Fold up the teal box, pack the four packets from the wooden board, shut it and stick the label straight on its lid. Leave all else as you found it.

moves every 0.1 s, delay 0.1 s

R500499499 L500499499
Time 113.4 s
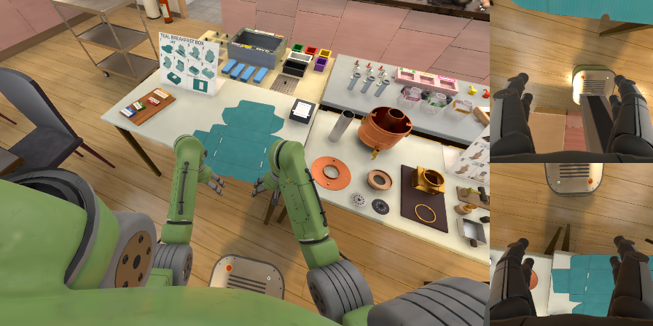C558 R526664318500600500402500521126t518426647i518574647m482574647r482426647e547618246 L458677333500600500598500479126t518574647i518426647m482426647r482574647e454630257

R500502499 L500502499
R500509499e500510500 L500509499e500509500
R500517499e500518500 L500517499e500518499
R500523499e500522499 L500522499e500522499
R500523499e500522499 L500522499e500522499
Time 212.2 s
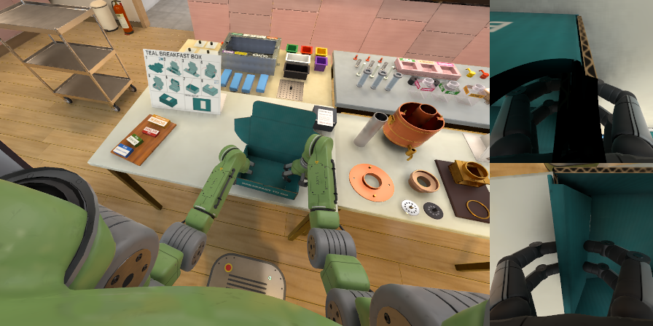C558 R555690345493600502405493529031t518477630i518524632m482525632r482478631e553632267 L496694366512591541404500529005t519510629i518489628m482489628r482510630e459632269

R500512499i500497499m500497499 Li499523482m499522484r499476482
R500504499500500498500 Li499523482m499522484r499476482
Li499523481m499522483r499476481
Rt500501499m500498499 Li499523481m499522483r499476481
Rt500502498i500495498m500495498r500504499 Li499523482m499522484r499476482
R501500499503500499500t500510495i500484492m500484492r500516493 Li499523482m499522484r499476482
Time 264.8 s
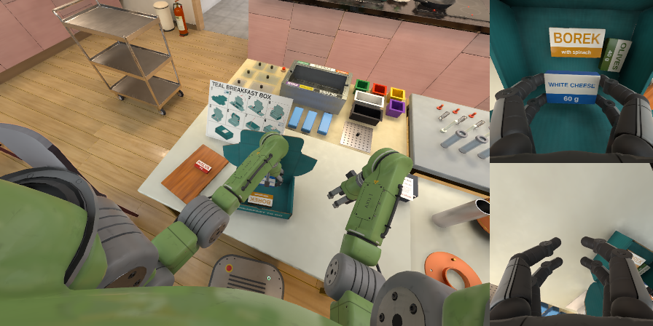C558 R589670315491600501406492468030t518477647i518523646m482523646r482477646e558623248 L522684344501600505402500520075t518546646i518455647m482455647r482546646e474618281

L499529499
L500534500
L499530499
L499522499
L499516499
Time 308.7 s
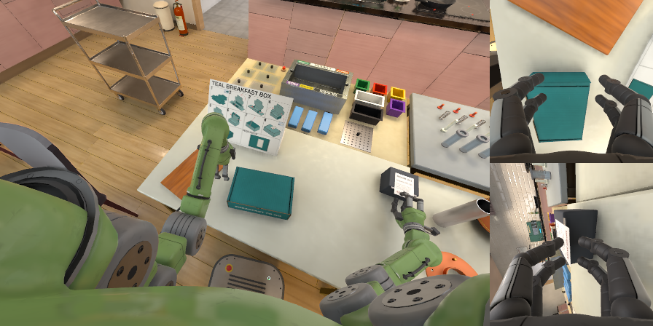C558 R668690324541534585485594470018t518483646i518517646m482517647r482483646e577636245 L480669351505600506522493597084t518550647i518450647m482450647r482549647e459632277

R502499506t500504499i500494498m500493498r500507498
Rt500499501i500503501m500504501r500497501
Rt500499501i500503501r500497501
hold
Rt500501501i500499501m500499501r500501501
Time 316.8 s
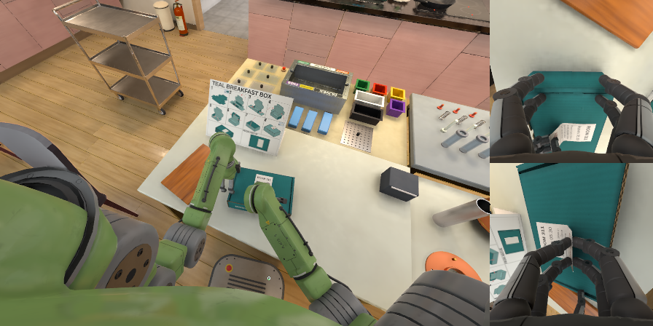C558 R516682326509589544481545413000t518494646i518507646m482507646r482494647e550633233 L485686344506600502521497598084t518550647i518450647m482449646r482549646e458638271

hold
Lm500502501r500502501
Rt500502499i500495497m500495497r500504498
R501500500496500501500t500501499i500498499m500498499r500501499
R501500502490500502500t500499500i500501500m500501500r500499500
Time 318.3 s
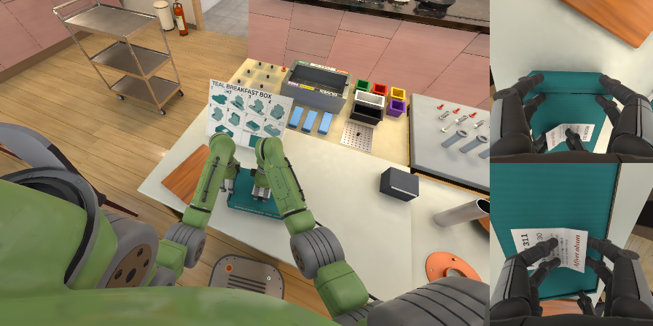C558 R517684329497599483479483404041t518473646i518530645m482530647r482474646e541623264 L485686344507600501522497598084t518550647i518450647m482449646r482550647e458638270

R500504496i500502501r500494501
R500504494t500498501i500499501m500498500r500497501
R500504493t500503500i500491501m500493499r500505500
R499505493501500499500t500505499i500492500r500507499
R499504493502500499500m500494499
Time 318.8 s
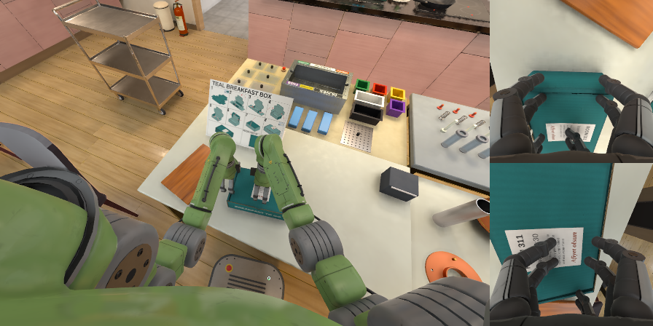C558 R516684328497598479479479405050t518471646i518537646m482528646r482472646e540621268 L485686344506600501522498598084t518550647i518450647m482450647r482550646e458638271

R499503493503500499500t500501500i500496500m500498500r500502500
Rt500499501m500501500r500499501
R500501497t500498501i500500501m500503500r500497501 Lm500503500
Rt500498501i500501500m500504500r500497501 Lr500501500
Rt500498500i500502500r500497500
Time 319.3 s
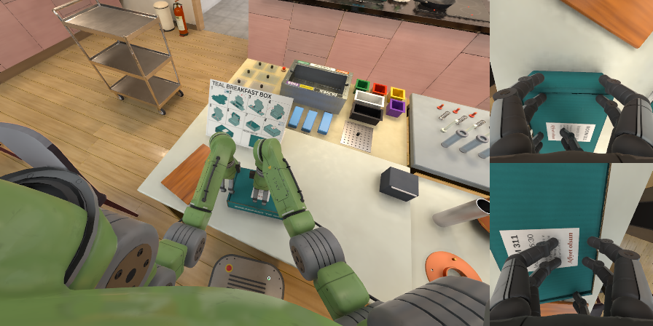C558 R516685326498598483478483404044t518473646i518533646m482526646r482475646e541623264 L485686344506600501522498598084t518550647i518450647m482450647r482551646e458638271

R501501500t500497501r500497501
R502493504501500500500t500493501i500505500m500506501r500492501 L500503498
R503485510502500499500t500484501i500511500m500515501r500483501 Lr500500501
R506486519506500498500t500481500i500515500m500520500r500479500
R508492525509500498500t500485500m500517500r500483500
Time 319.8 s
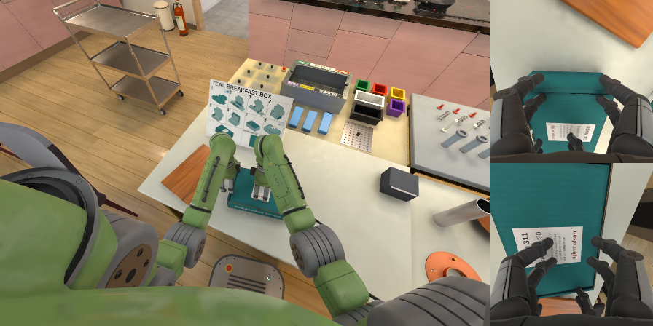C558 R517680331499599487478487403069t518458647i518543647m482540647r482460647e540621266 L485686344506600502522497598084t518550647i518450647m482450646r482551647e458638271

R510496528511500497500i500507500m500510500 Lm500503501
R510496529512500497500m500504500
R509497529512500498500
R509498528511500498500 Lr500499500
R509500525509500498500
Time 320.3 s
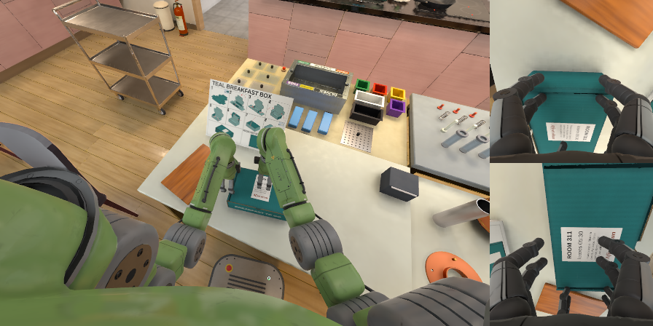C558 R523679348504600507478507403083t518450647i518549647m482550647r482450647e541623269 L485686344506600502522497598084t518550647i518450647m482450647r482551647e458638270

R507502521507500498500
R505505518
R504508515
R502510509
R501510502
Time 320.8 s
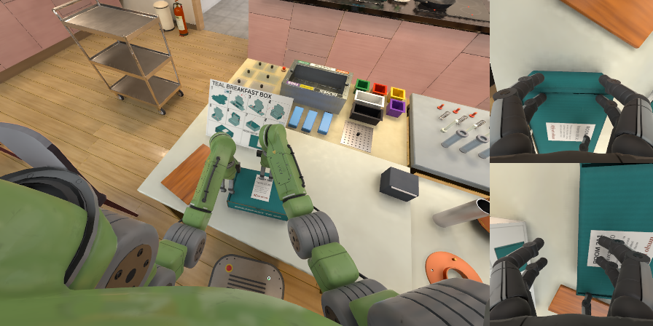C558 R525682357505599512478513403083t518450647i518549647m482550647r482450647e540623275 L485686343506600501522497598084t518550647i518450647m482450647r482550647e458638270

R499508492 Lr500499500
R497504484e501504485
R495504476e502504479 Lm500504500e500503500
R494504473m500505500
R494504472m500506500 Lr500498500
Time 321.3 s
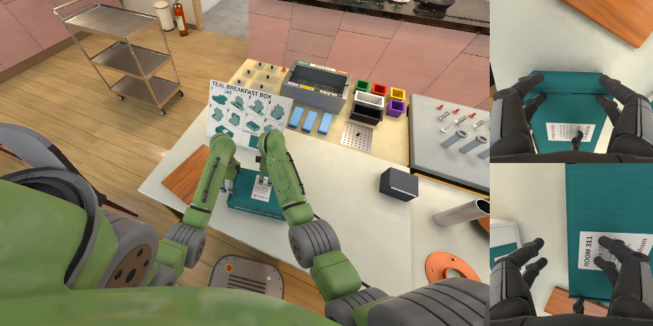C558 R523684349505599513478514403083t518450647i518549646m482545646r482450647e541625267 L485686344506600501522497598084t518550647i518450647m482450646r482551646e458639271

R495504472i500501500m500507500
R494504472m500508501 L500503499m500503501
R493504474
R489504485m500508501 Lr500497501
R486504497m500509500
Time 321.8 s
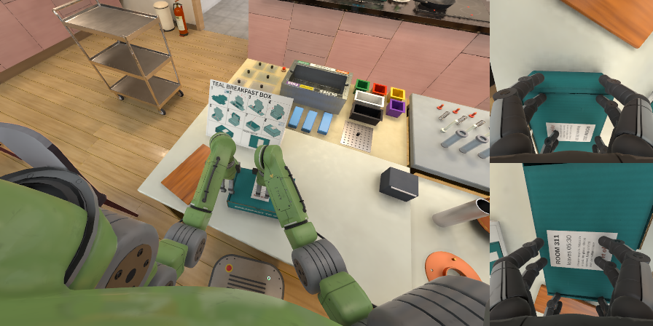C558 R519684338505599513478514403083t518450647i518550646m482547647r482450647e542628258 L485686344506600501522498598084t518550647i518450647m482450646r482551646e458639271

R492504510m500509500
R501504519
R505503524
R506502525m500493502
R507502526m500489502
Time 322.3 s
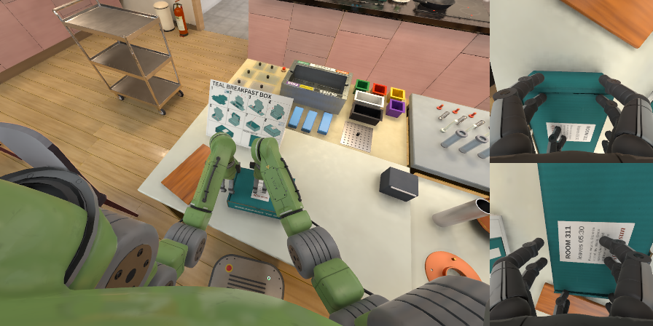C558 R518684347505599511478512403085t518450647i518551646m482563645r482450647e540626265 L485686344506600501522497598084t518550647i518450647m482450647r482551647e459639271

R507502525i500499500m500486502 Lr500496501
R507502524m500483502 Lr500496500
R506502520m500483502
R504502512m500483502
Rm500484501
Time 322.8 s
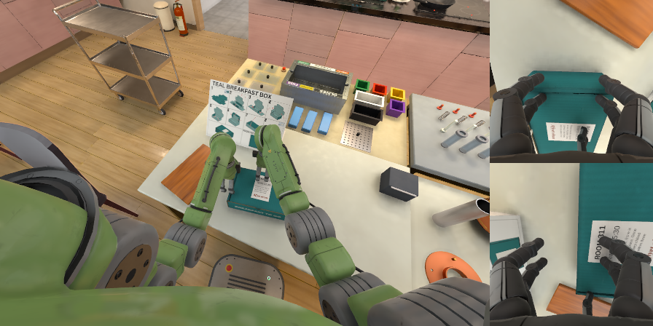C558 R521684359504599511478512403084t518450647i518550646m482555646r482450647e539622277 L485686344506600501522497598084t518550647i518450647m482450647r482550647e459639271

Rm500486501
Rm500488501
R503503499
R509503498m500493501
R517503496m500496501
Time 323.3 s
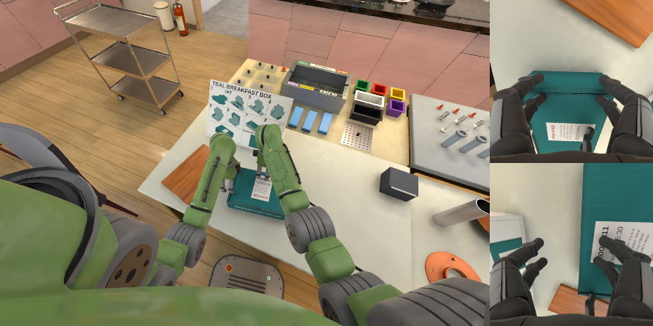C558 R523684359504599512478513403084t518450647i518550646m482543647r482450647e539622277 L485686344506600501522497598084t518550647i518450647m482450647r482549646e459639271

R521504494m500499501 Lr500498501
R522504492m500502501
R518504488m500505501
R513504484m500507501
R506504479m500510500 Lr500499501
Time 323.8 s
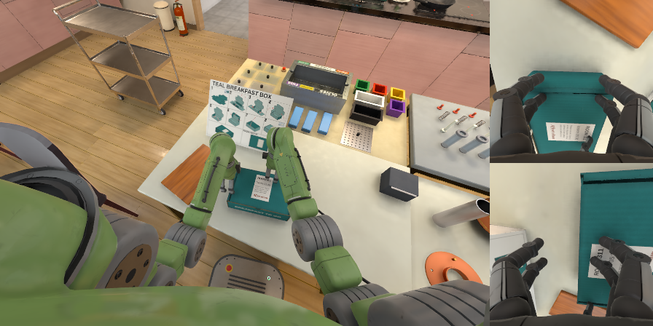C558 R532684354504599513478513403084t518450647i518550646m482540647r482450647e543625271 L485686344506600502522497598084t518550647i518450647m482450647r482549647e458639271

R499504475m500512500 Lr500499500
R495505473m500514500
R494505474m500514500
R495505474m500514500 Lr500499500
R495505473m500514499 Lm500504500r500499500
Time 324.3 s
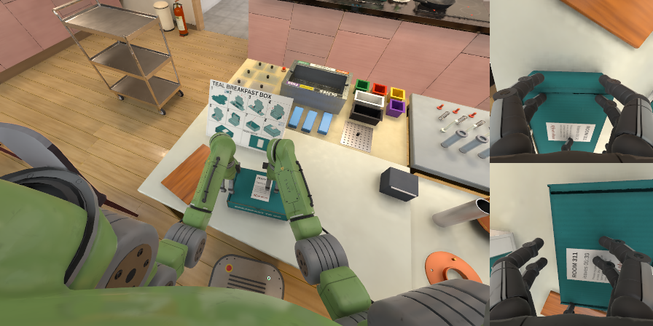C558 R530684344505599513478514403084t518450647i518550646m482545647r482450647e544627262 L485686344506600501522497598084t518550647i518450647m482450647r482549647e458639271

R495505475m500514499 Lr500500501
R495505478m500513499
R497504486
R499504493m500510500
Lm500503501
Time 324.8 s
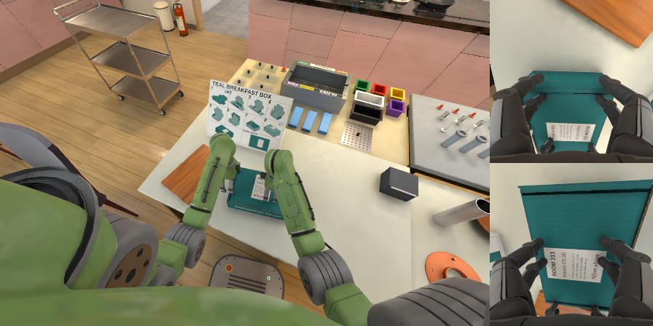C558 R528684334505599513478513403084t518450647i518550646m482553646r482450647e545629253 L485686344506600502522497598084t518550647i518450647m482451646r482550647e458639271

Rm500507500 Lr500500499
R501502498 L500502499
R501494497m500506501 L499493499r500501500
R503484497m500504501 L498481501
R516477498500500500500m500495501 L491469508502500502500m500499500
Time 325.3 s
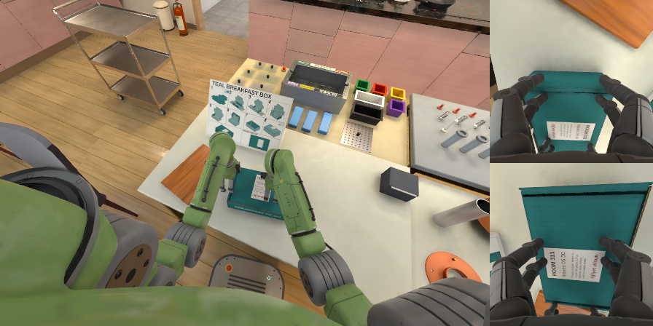C558 R528682333505599512478513403084t518450647i518550646m482559646r482450647e545629252 L484684343506600501522498598084t518550647i518450647m482453647r482550646e458638270

R532478496499500501500m500492500 L483465514504501503500m500497500
R542482496498500501500m500493500e509488497 L482470516504501503500e500495507
R546486496497500501500m500496500e505492500 L486480513503500502500e500494511
R547488496497500501500m500498500 L492489508
R544490497498500501500
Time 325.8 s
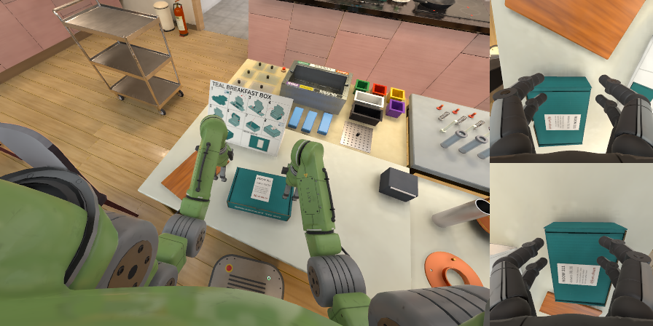C558 R548673332502600510478510403084t518450647i518550646m482551647r482450647e549625250 L477670351502600507523493597084t518550647i518450647m482451647r482550647e459635276

R536492497498500500500
R525494497498500500500
R513496498
hold
R500499499
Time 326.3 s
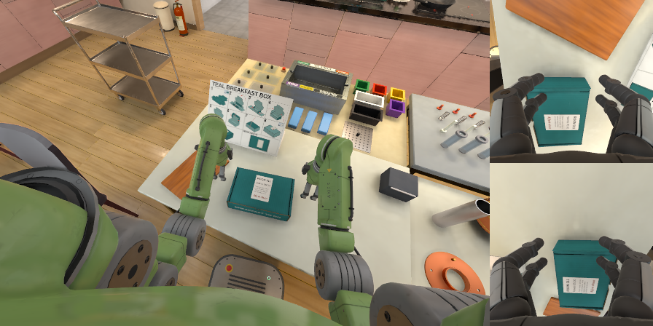C558 R562670331501600507478507403084t518450647i518550646m482550647r482450647e552623252 L476670351502600507523493597084t518550647i518450647m482450647r482550647e458634276

Re500496500 Le500501501
hold
hold
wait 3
L501500499
hold
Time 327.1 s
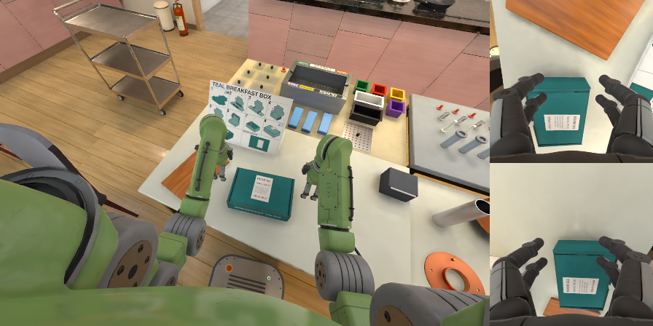C558 R562670331501600507478507403084t518450647i518550646m482550647r482450647e552622251 L476670351502600507523493597084t518550647i518450647m482450647r482550647e459635276

hold
L500499499
hold
hold
hold
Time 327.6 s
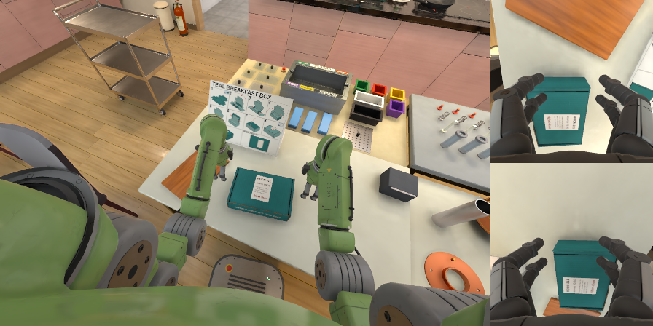C558 R562670331501600507478507403084t518450647i518550646m482550647r482450647e552622251 L477670351502600507523493597084t518550647i518450647m482450647r482550647e459635276

hold
hold
hold
hold
hold
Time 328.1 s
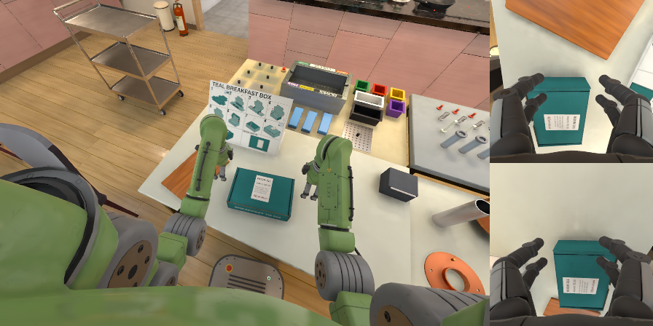C558 R562670331501600507478507403084t518450647i518550646m482550647r482450647e552622251 L477670351502600507523493597084t518550647i518450647m482450647r482550647e459635276

done
